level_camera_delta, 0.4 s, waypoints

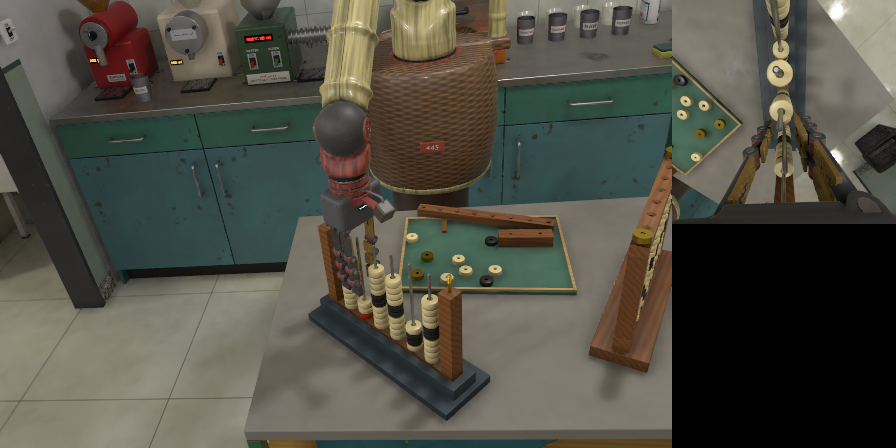R -35 640 819, 1 100 1, -75 1 -66, 35. Base. Camera 781, -7 54 84, 99 12 0

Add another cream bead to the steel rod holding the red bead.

R503400504500500500500 B500500500
